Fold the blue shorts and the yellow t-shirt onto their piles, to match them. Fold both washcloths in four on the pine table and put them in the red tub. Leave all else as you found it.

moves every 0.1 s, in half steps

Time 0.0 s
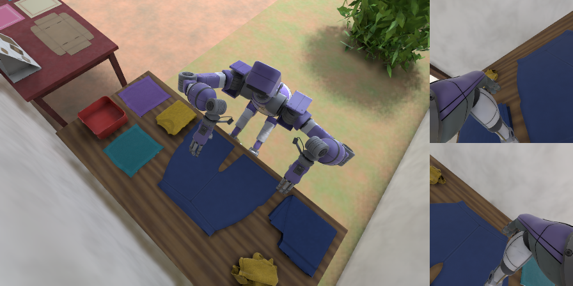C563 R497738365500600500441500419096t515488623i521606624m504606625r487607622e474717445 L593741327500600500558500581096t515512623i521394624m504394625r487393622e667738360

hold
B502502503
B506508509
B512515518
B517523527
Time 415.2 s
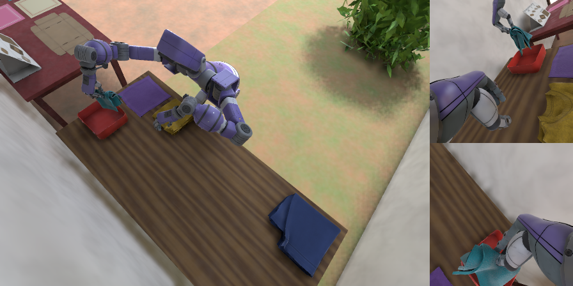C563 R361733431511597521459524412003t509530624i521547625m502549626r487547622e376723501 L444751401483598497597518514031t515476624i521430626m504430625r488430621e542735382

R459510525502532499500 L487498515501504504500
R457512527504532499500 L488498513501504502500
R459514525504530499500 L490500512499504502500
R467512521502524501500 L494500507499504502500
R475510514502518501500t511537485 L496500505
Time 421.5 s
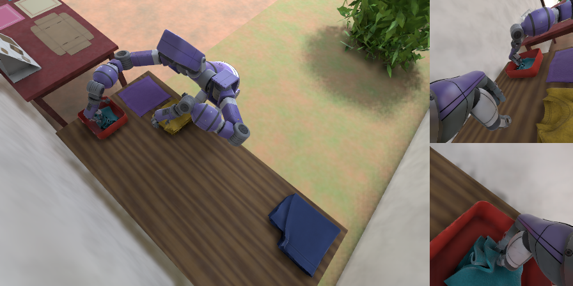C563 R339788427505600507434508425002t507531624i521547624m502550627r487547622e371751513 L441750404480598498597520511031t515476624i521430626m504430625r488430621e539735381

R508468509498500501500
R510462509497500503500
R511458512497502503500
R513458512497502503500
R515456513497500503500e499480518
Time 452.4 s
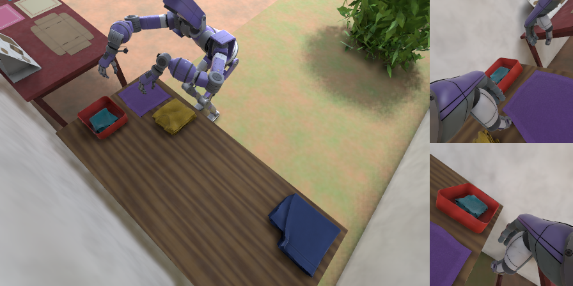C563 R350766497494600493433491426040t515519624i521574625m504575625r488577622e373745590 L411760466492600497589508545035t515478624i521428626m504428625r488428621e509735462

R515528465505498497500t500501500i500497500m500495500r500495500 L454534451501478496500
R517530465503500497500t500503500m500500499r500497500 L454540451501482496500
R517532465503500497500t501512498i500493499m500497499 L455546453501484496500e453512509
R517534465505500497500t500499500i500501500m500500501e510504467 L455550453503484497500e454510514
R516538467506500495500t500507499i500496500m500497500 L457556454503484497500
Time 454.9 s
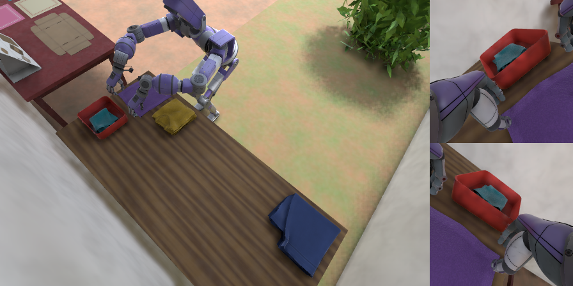C563 R357788483500600500433500425036t515521624i521572626m504572626r488573621e378753575 L393788446500600500575500566035t515478624i521428626m504428625r488428621e487746467

R500528500501498498500 L501530498
R500514500 L500514500
R500506500500500500500
hold
L500500500
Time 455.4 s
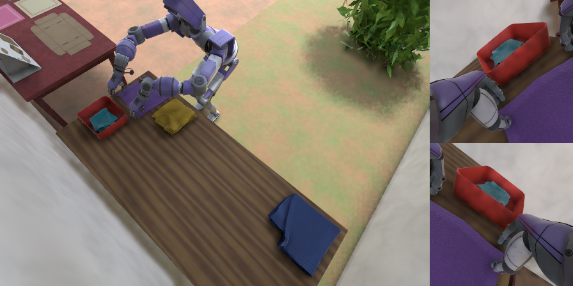C563 R357792483500600500434500425036t515521624i521572626m504572626r488573621e378755576 L393792446500600501575500566035t515478624i521428626m504428625r488428621e487748467

hold
R500502500 L500504500
R500504500 L500506500
R500508500 L500506500
R500508500 L500506500
R500506500 L500506500
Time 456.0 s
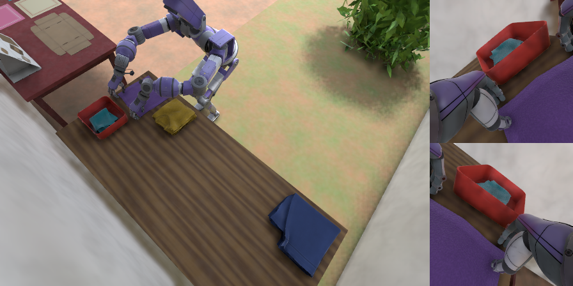C563 R357794483500600500434500425036t515521624i521572626m504572626r488573621e378756576 L393794446500600501575500566035t515478624i521428626m504428625r488428621e487749467

R500506500 L500506500
R500508500 L500508500
R500508500 L500508500
R500508500 L500508500
R500510500
L500508500
Rt500500501
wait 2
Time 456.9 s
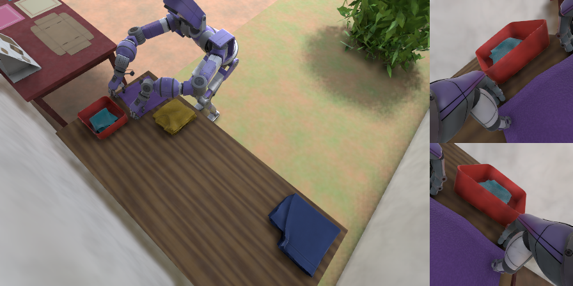C563 R357794483500600500434500425035t515522625i521572626m504572626r488573621e378756576 L393794446500600501575500566035t515478624i521428626m504428625r488428621e487749467

Rt500505500i500494500m500494500r500495500 L500508500t500495500i500506500m500505500r500504500
R499510502
R499508502t500506500i500494500m500494500r500495500 L502508501i500506500m500505500r500504500
R499508502t500506500i500494500m500494500r500495500 Lt501495500i500507500m500505500r500504500
Ri500494500m500494500r500495500 Lt501495500i500506500m500505500r500504500
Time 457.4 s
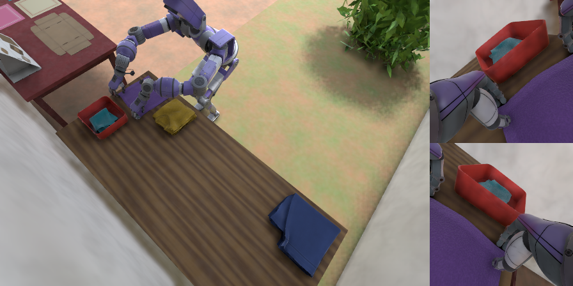C563 R357794483500600500434500425023t515526625i521564626m504564626r488566622e378756576 L394794446500600501575500566024t514475624i521437626m504435625r488433621e488749467

R500510500t500506500i500494500m500494500r500495500 L502510501i500507500m500505500r500504500
R500510500t500507499i500493499m500494499r500495500 Lt501494500i500507500m500505500r500504500
R499510502t501507499i500493499m500494499r500495500 L500508500t501494500i500507500m500505500r500504500
Rt501508500i500494500m500494500r500495500 L500508500i500507500m500505500r500504500
Rt501506500i500496500r500495500 L500510500t501493500i500507499m500505500r500504500
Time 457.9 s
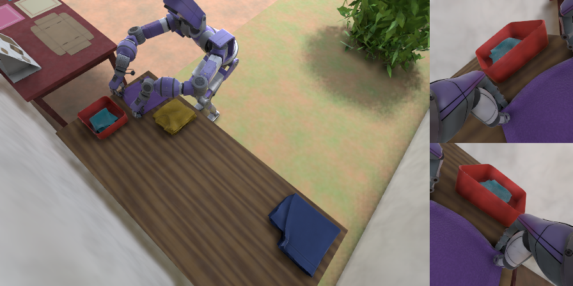C563 R358794483500600500434500425009t515531625i521555626m504555625r488558622e378756577 L394794447500600501575500566011t514470625i521446627m504443626r488440621e488749467

R499510502t500501500i500495500m500495500r500495500 L502510499t501493500i500508498m500506500r500504500
R499510502i500494499m500494500r500495500 Lt501495499m500506499r500504500
R499510502i500494499r500495500 L500510500t500499499m500506499r500504500
Rt500502500r500495500 L502510501m500505500r500504500
R501510502t501515496i499493497m500497498r500494500 Lm500505500r500504500
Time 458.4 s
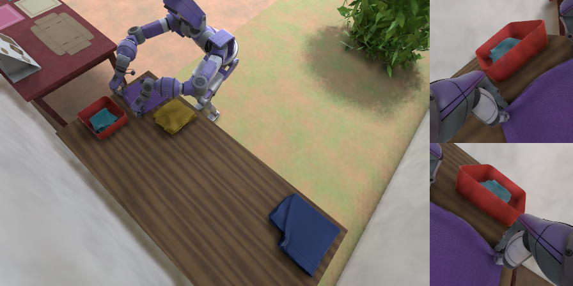C563 R358794484500600500434500425002t515532625i521550625m504549626r488551622e378756577 L394794447500600501575500566003t514468624i521451625m504451626r488446621e489749467

Rt503528490i498486494m500494496 L502508501t501491498i499505498m500500499r500508500
R501510502t505537483i498480490m501491494 L502508501t503478493i498512495m500503497
Lt504467486i497518491m501506495
Rm501491495 Lt505466484i498520490m501508495
Ri499479490 L501510498
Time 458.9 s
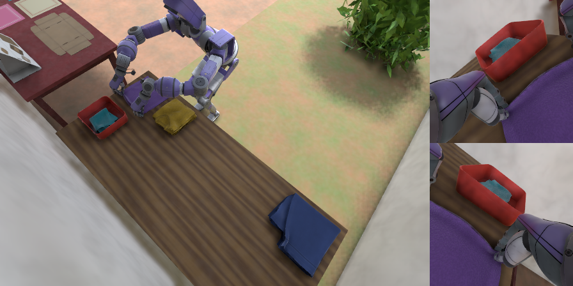C563 R358794484500600500434500425000t515536624i521550626m504549625r488547622e378757577 L395794448500600501575500566000t515465624i521451625m504450625r488453621e489749467

Li497520490m500509495
Rm502490495 L501508498t505467485
Rt504535483 Lm501510495
Li497521489
Lt505467485
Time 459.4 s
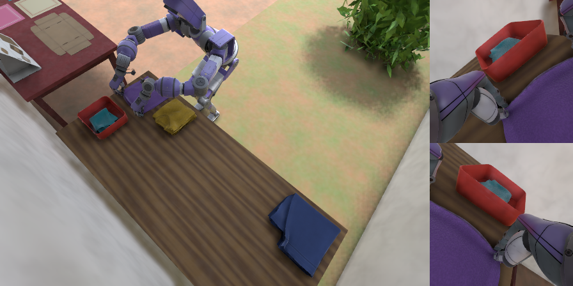C563 R358794484500600500434500425000t516536624i522550625m508549625r488547622e378757577 L395794448500600501575500566000t515464624i522451625m504451625r488453621e489749467

Lt504467484
R500504500 L501504498
R499494502 L501494498498500499500
R503482503 L504480501
R507466506499500502500 L507466506498500501500
R510460509497500503500 L510460509498500501500
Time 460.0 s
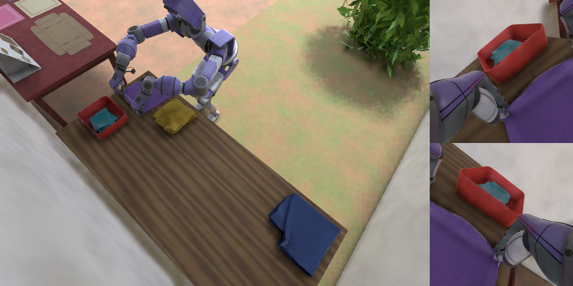C563 R359790485500600500434500425000t516536624i522550626m508549625r488547622e377755578 L396790448499600499575501566000t515464624i522451625m504451625r488453621e490748466

R511462514 L511462512498500501500
R514466515499500502500 L514466515
R518468518 L518468518499500502500
R521468521498500501500 L521468521499500502500
R522472523 L525474522498500501500e521482494
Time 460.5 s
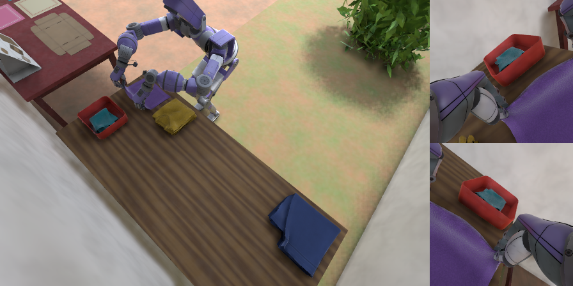C563 R363781489498600498434497425000t516536624i522550626m508549625r488547622e375752582 L400781452498600498575503566000t515464624i522451625m504451625r488453621e494744465

R524476526 L524476524
R528480525499500502500 L526478526
R527482527e493492525 L527482527499500502500
R527484527498500501500e493490523 L529486527
R527488529 L527488527
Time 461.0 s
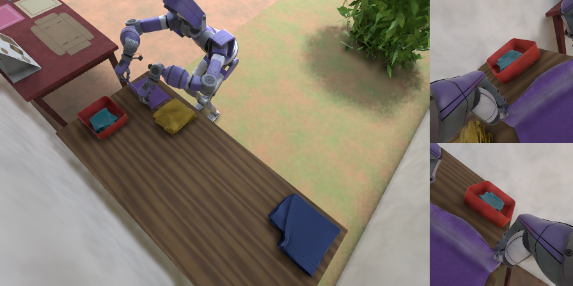C563 R370775496496600496434494425000t516536624i522550626m508549625r488547622e373750588 L407775460496600496575506566000t515464624i522451625m504451625r488453621e501741463

R529494529 L527492527498500499500
R529496529500500500500 L529496529498500501500
R529498529499500502500 L531498530
R531500530499500502500 L531500530499500502500
R529504529 L529504527e524494497
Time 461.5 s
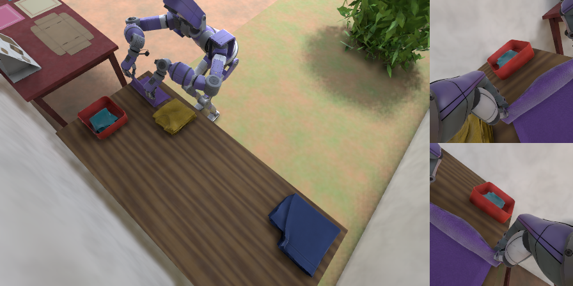C563 R378774504495600495434492425000t516536624i522550626m508549625r488547622e372750594 L415774467494600494574508566000t515464624i522451625m504451625r488453621e507741462

R529508529498500499500 L529508529e520496497
R529510529498500501500 L529510529500500500500
R527514529 L527516527499500502500
R527518527499500502500 L527518527
R526524524e499506518 L526522524498500501500
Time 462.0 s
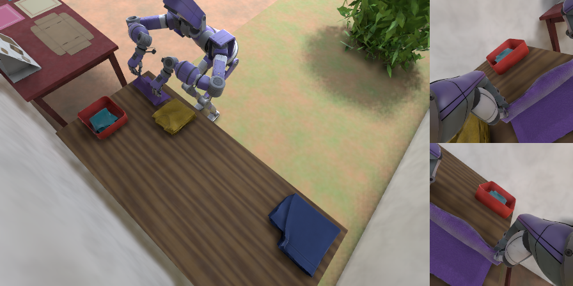C563 R386777512493600493434490426000t516536624i522550626m508549625r488547622e372753599 L423777475493600494574510566000t515464624i522451625m504451625r488453621e512742461

R522526523 L522526523
R518524518498500499500 L520526518
R513522514 L515522513
R508514509 L508512509500502500500
hold
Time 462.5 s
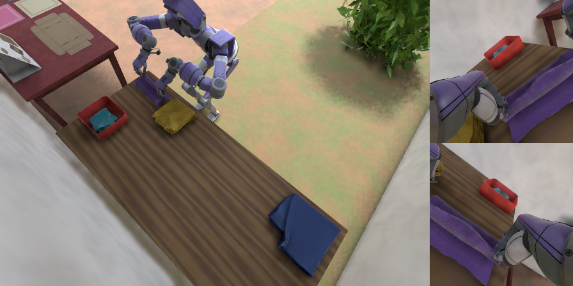C563 R390783517493599492434489426000t516536624i522550626m508549625r488547622e372755603 L427783480492599492575511566000t515464624i522451625m504451625r488453621e515745461

L500502500500500500500
hold
hold
R500500500499500502500
hold
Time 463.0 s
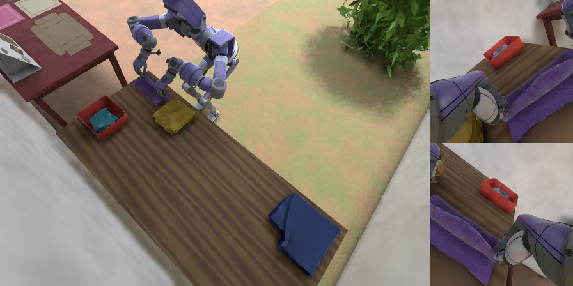C563 R390783517493599492434489426000t516536624i522550626m508549625r488547622e372755603 L427783480492599492575511566000t515464624i522451625m504451625r488453621e515745461

hold
hold
hold
hold
hold
hold
hold
hold
hold
hold
hold
hold
hold
hold
hold
Rt503535483
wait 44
R502506501 L502506501
R503512503499498502500 L501512502499500502500
R505520504 L503518503
R505522504498500501500 L505522504498500501500
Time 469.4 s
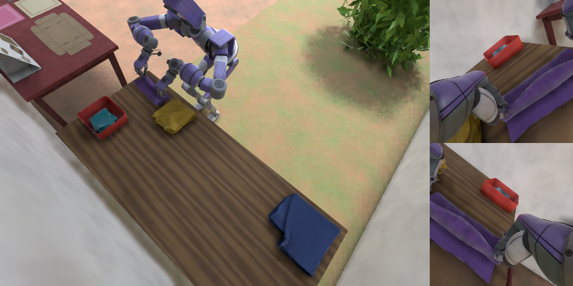C563 R391786517492599491434488425000t516536624i522550626m508549625r488547622e372757603 L428785480491599492574512566000t515464624i522451625m504451625r488453621e515747461

R505524504498500501500 L505526504498500501500
R505524504 L503526503499500502500
R503520503499500502500 L501518502499500502500
R501514502 L501512502e502500499
R499508502499500502500 L501508502
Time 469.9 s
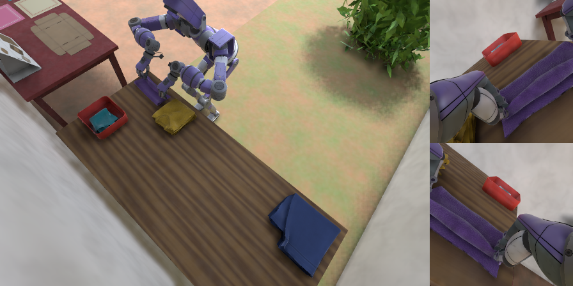C563 R392791518490599490435486426000t516536624i522550626m508549625r488547622e373760604 L428791481490599491574514566000t515464624i522451625m504451625r488453621e516749461

hold
hold
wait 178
R501506502501500498500t503534484 L502500501t504468485i497521490
R503506503501500496500t501522491i498491496m497497497r499507501 Lt502479491i498510495m500501498r499493501
R503506503t499502498i499508500m497511500r499516501 L503500503t501499499i499491501m500489500r499482502
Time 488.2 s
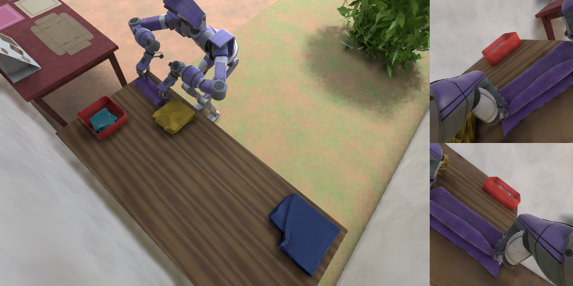C563 R393791518491599489435486426000t516536624i521550626m507549625r488548622e372760605 L429791481490599491574514566000t515464624i521450625m504450625r488452622e516749461

R501506504t499488500i500517501m497522502r500519501 Lt500512500i500481500m500480500r499478501
R501504504t499485500i500519499m498520500r501512499 L501502502t500515501i500482500m500481501r501487499
R503502503t499483501i500516499m499514500r501508499 L503500503t500516501i500485498m500487500r501492499
R503500503t500494500i500506499m500504499r500506499 L505500504t500506500i500494499m500496500
R503498503e501492498 L503500503t500501500i500499500r500497500
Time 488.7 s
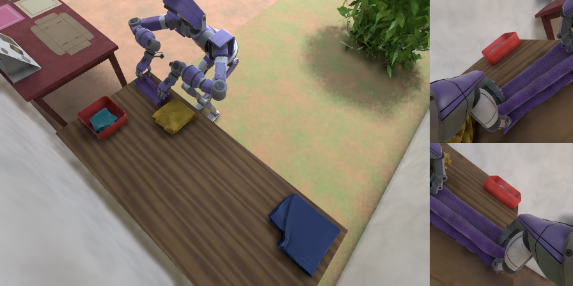C563 R393792519491599490435487426035t515522624i521572625m504571625r488568622e373760605 L430791482490599491574514566034t515478624i521429625m504429625r488431622e517749461

R503500503t500502500i500498500m500499500 L503500503
R505500504m500499500 L503500505t500499500
R508500509 L508502509t500499500
R511500512 L513502512
R514502515502500499500 L515502513
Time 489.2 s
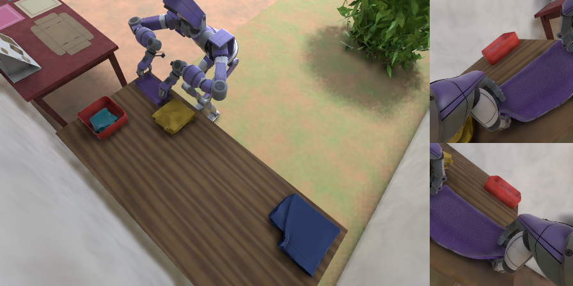C563 R395792521491599490435486426032t515523624i521570625m504570625r487571622e372760606 L432791484490599491574514566032t515477624i521430625m504429625r488430622e518750461

R514502515 L513502514502500499500
R513502512503500497500 L513502514503500497500
R513500512503500497500 L514500515504500495500
R515498513505500497500 L515498513504500495500
R513498512505500497500 L511496512503500497500
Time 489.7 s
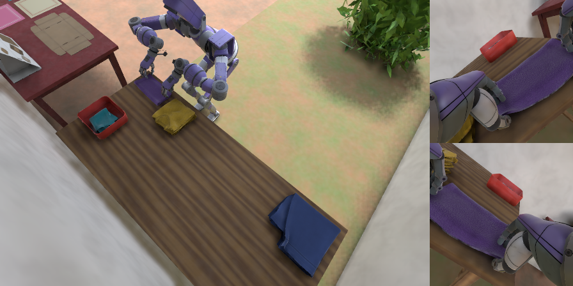C563 R399792525493600493434490425031t515523624i521570625m504570625r487571622e372760606 L435791488493599493575510566032t515476624i521430625m504429625r488430622e518749461

R508498507 L507498506
hold
L500500500
hold
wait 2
R498482499t500496500i500504500m500504500r500504500 L500484500
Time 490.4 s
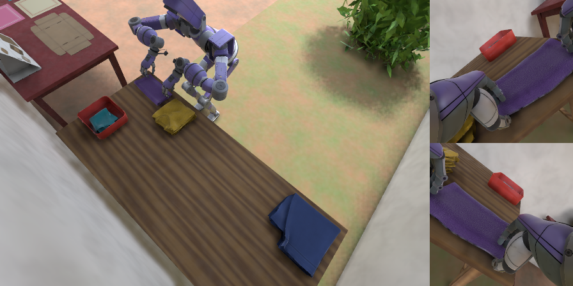C563 R400791526494600494434492425031t515523624i521570625m504570625r487571622e372760606 L436791489493600494575509566032t515476624i521430625m504429625r488430622e518749461

R498462499501496498500 L500466500500502500500
R496452499501490498500e494468505 L502454501e504468499
R495452496501486498500e496466507 L502450501500504500500
R496460493502480499500 L501448498500508500500
R498472487502472499500 L502452494499510502500
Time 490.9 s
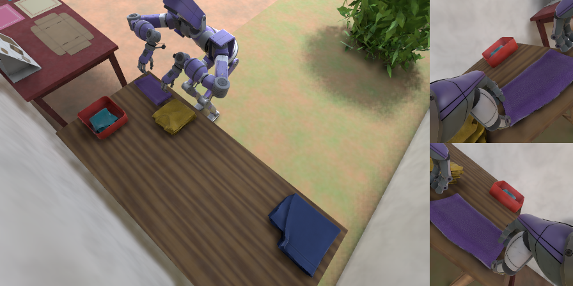C563 R399780525496600494442493419039t515520624i521574625m504574625r487575622e371753607 L437779489493600494577509563032t515476624i521430625m504429625r488429622e519742461

R497478480502466499500 L505458489499512502500
R499480477501466498500 L508462488499512502500
R502484473501468498500 L508464486499512502500
R503486470500468500500 L508466481498510501500
R505490468500468500500 L509468478497510503500
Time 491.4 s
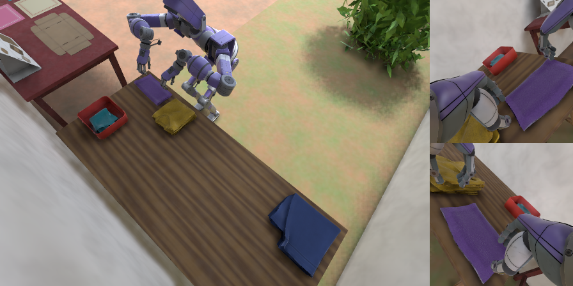C563 R399775518499600495471495405039t515520624i521574625m504574625r487575622e371751606 L438769485490599494583512554032t515476624i521430625m504429625r488429622e527739462

R507492469502468499500 L511470478499512504500
R509496469502466499500 L513472479499512502500
R511498470500466500500 L513476479499512502500
R513500470500468500500e503498476 L513478477499514502500
R516500467500468500500 L516478475499514504500
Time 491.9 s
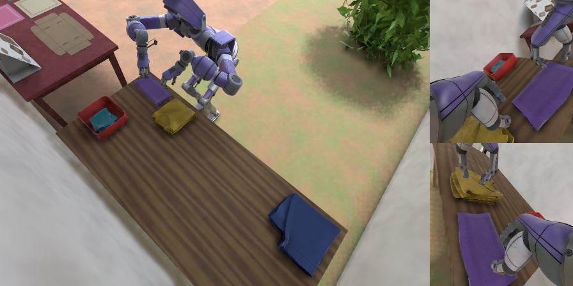C563 R402774510500600497501497400039t515520624i521574625m504574625r487575622e372752600 L441761479487599494589514544032t515476624i521430625m504429625r488429622e536738463

R521500464500468500500 L519478472499514504500
R524504461502468501500 L519480470499514502500
R526504460502468501500 L520480468499514502500
R529504459500468500500 L522482469499516502500
R532504455500468500500 L525482466499516504500
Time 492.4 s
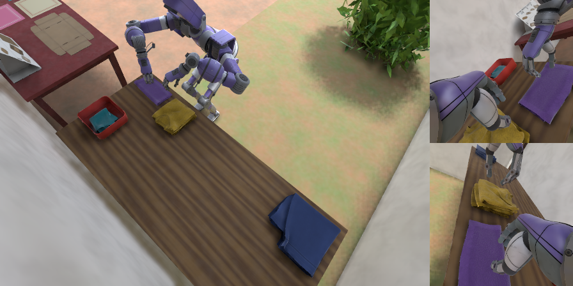C563 R409775499501600498532498405039t515520624i521574625m504574625r487575622e374753587 L447756471484599495594517531032t515476624i521430625m504429625r488429622e546739467

R535506452500466500500 L526482462499514504500
R539508451501466502500 L528484460499514502500
R542510450501468502500 L528486460499514502500
R544510448500468500500 L531490459499514502500
R542512450500470500500e533498439 L529490459499514502500
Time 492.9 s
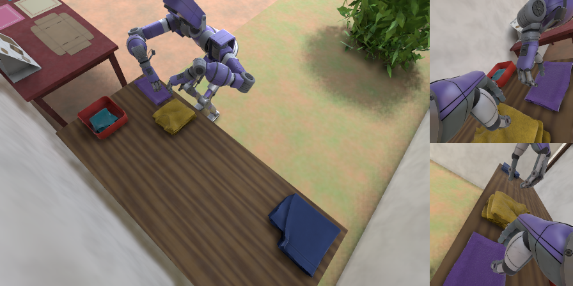C563 R420777486500600499560499420039t515520624i521574625m504574625r487575622e381754570 L454752461481598497596520518032t515476624i521430625m504429625r488429622e554740470

R535512458500474500500e529496450 L525492466499512502500
R525510472500484500500 L517496478499508502500
R512504487500492500500 L508498488
hold
R500500500
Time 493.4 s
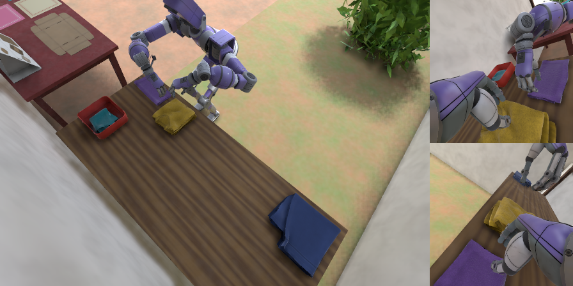C563 R426779479500600500571500429039t515520624i521574625m504574625r487575622e386753561 L458750455479598498597521511032t515476624i521430625m504429625r488429622e557741471

R500500500
R500502500
R502512499499500502500
R505528497501500502500
R507542496503500503500
R508550494505500506500
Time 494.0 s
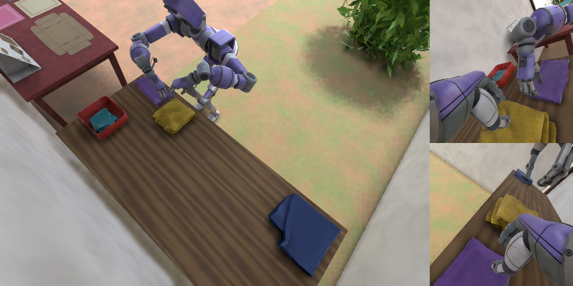C563 R427784479499600501570502429039t515520624i521574625m504574625r487575622e387756561 L458750455479598497597521511032t515476624i521430625m504429625r488429622e557741471

R508542494505500506500
R506530495
R502514499
hold
R500500500
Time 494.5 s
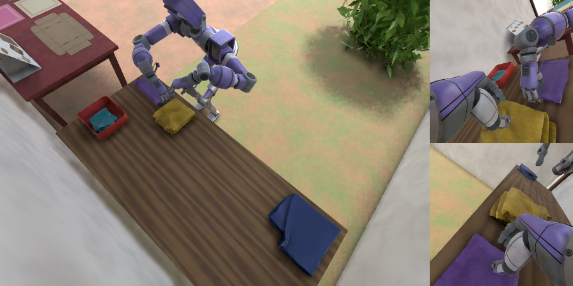C563 R428791478496600503570505429039t515520624i521574625m504574625r487575622e388758560 L458750455479598497597521511032t515476624i521430625m504429625r488429622e557741471

hold
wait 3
R500504500
R500506500
R499508502
R499508502
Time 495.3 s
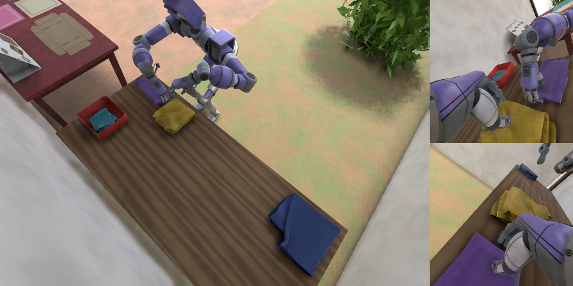C563 R428793478497600503570505429039t515520624i521574625m504574625r487575622e388759560 L458750455479598497597521511032t515476624i521430625m504429625r488429622e557741471

R500508500
R498508499
R500508500
R500508500
R500508500
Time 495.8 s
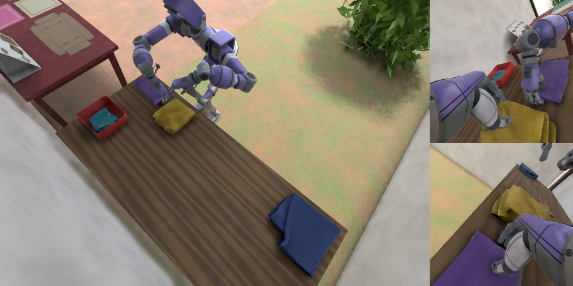C563 R428794478496600503570505429039t515520624i521574625m504574625r487575622e388760560 L458750455479598497597521511032t515476624i521430625m504429625r488429622e557741471

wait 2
R498506499t500503500i500498500m500497500r500497500
Rt500505500i500496500m500495500r500495500
R498506501i500496500m500495500r500495500
Ri500496500m500495500r500495500
R498506501t500504500i500496500m500495500r500495500
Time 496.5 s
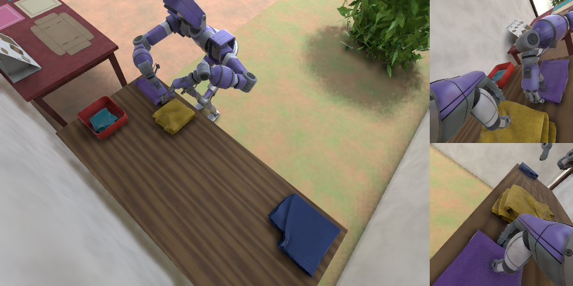C563 R427794479496600503570505429033t515521624i521570625m504569625r487569622e388760560 L458750455479598497597521511032t515476624i521430625m504429625r488429622e557741471

Rt500504500i500496500m500495500r500495500
R498508501t500504500i500496500m500495500r500495500
Rt500505500i500496500m500495500r500495500
R498506501500500500500t500505500i500496500m500494500r500495500
R498508501t500506500i500496500m500494500r500495500
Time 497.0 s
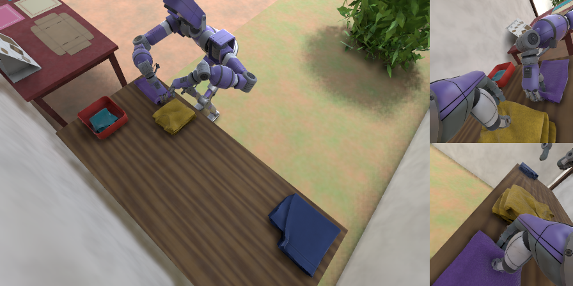C563 R427794479496600503570505429024t515524625i521564625m504561626r487561622e388760561 L458750455479598497597521511032t515476624i521430625m504429625r488429622e557741471

R498508501t500506500i500496500m500494500r500495500
Rt500502499i500496500m500494499r500495500
R498508501i500495500m500494499r500495500
R497508503i500495500m500494499r500495500
R497506503t500501500i500495500m500494500r500495500
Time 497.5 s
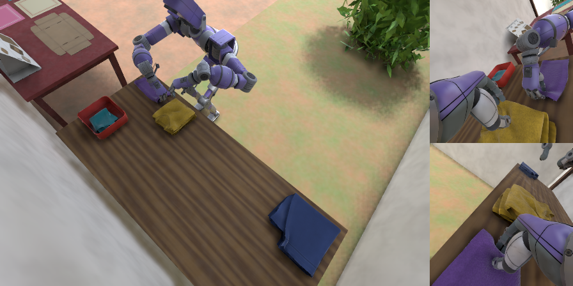C563 R426794479496600503570505429015t515525624i521557625m504554626r487554622e388760561 L458750455479598497597521511032t515476624i521430625m504429625r488429622e557741471

Ri500495500m500494500r500495500
R498506501i500495500m500494499r500494500
Ri500494500
R498508501i500494499
Rt500508499m501495498
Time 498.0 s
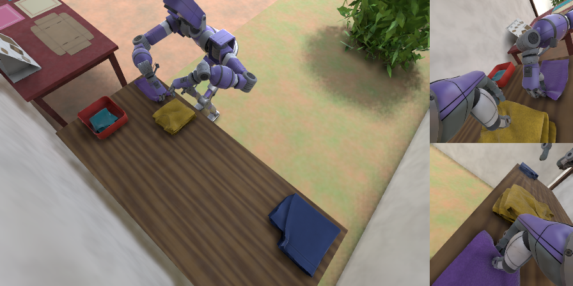C563 R426794479496600503570505429010t516525624i521551626m503550627r487547622e388760561 L458750455479598497597521511032t515476624i521430625m504429625r488429622e557741471

Rt501521495i499489495m501491496
Rt503533489i498483492m502488494
Rt503536486i497480490m501487493
Rm500487492
hold
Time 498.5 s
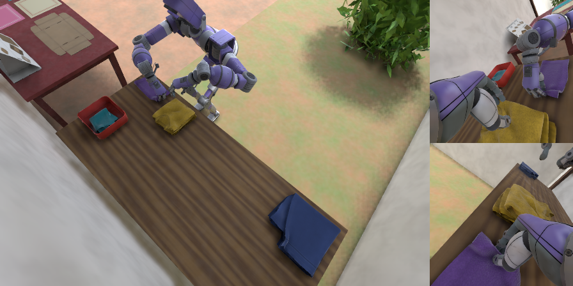C563 R426794480496600503570505429005t516530624i522550626m508550627r487547622e387760562 L458750455479598497597521511032t515476624i521430625m504429625r488429622e557741471

Rt503534486i497479490
hold
Rt503534486
R500508500
R500506500i498479489
R499498502
R498488501
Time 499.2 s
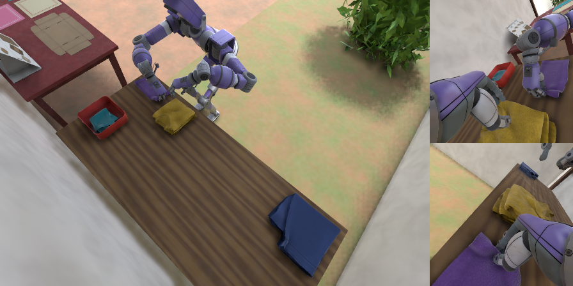C563 R426794480496600504570505429005t516530624i521550626m506550627r487547622e387760562 L458750455479598497597521511032t515476624i521430625m504429625r488429622e557741471

R494472505499498498500
R491462508497498497500
R488458513497500497500
R482462518t503534486
R479464521499500498500
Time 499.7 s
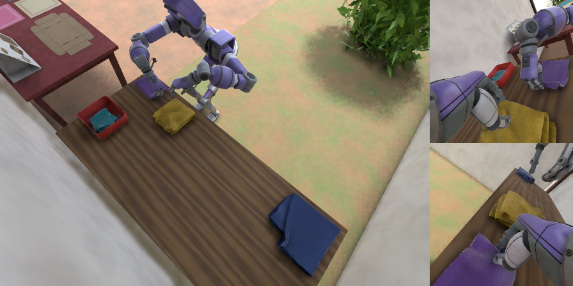C563 R423785483498600502571503429004t516531624i521551626m506551627r487547622e385757564 L458750455479598497597521511032t515476624i521430625m504429625r488429622e557741471

R479468523499500498500
R476472524499500498500
R474474526499500498500i497477489
R473478527499500498500
R473482529
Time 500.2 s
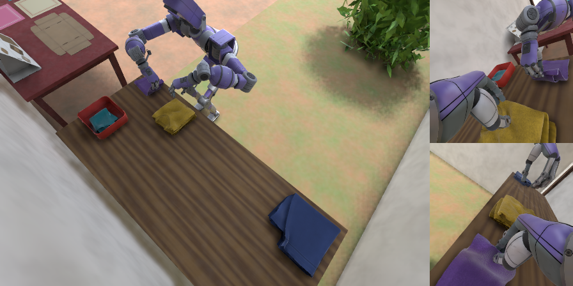C563 R417777489500600500571500429004t516531624i522551626m506551627r487547622e381755571 L458750455479598497597521511032t515476624i521430625m504429625r488429622e557741471

R470486531499500498500
R469490533t503534485e483498537
R469496533498500499500e483498537
R468496530498500499500e485500535 Le502496501
R468500530499500498500
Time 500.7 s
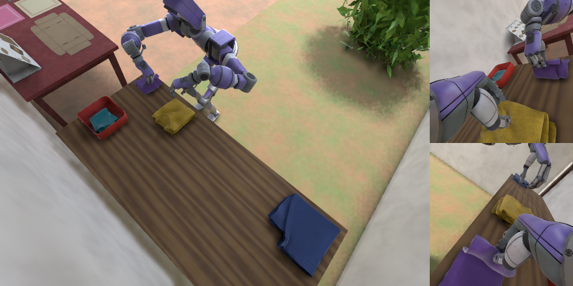C563 R408775498501600498571497429004t516531624i522551626m506551628r487547622e376755580 L458750455479598498597521511032t515476624i521430625m504429625r488429622e557740471

R470504531
R476508526501500498500
R484506518
R491504510
hold
